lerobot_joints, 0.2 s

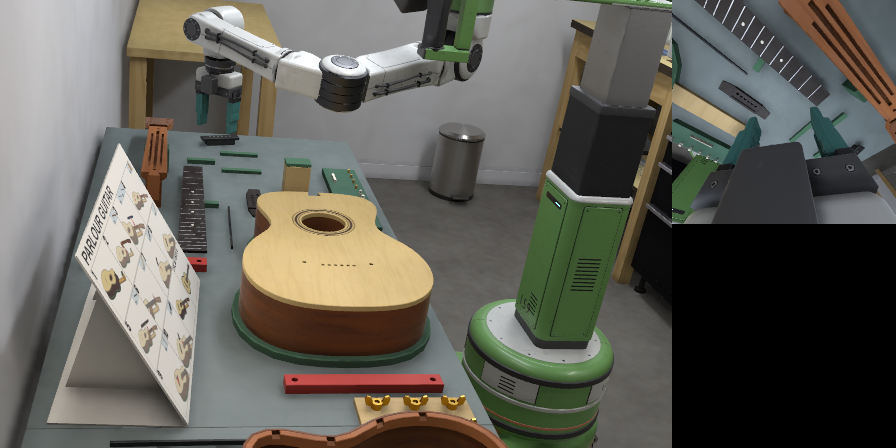R joints -43 84 80 85 -83 -99 -93, 851 -10 1032, -1 0 -100, 78 -63 -1, 72. Torso joints 441. Base. Camera 942 1784 1624, -20 -89 -41, -98 16 12
{"j1.pos": -42.9, "j2.pos": 83.9, "j3.pos": 80.4, "j4.pos": 85.3, "j5.pos": -83.1, "j6.pos": -99.5, "j7.pos": -92.6, "grip.pos": 77, "t1.pos": 440.8, "forward.pos": 0.0, "left.pos": 0.0, "turn_left.pos": 0.0}

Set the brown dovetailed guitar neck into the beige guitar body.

{"j1.pos": -33.9, "j2.pos": 83.1, "j3.pos": 79.6, "j4.pos": 73.3, "j5.pos": -80.4, "j6.pos": -97.8, "j7.pos": -102.9, "grip.pos": 77, "t1.pos": 440.9, "forward.pos": 0.0, "left.pos": 0.0, "turn_left.pos": 0.0}
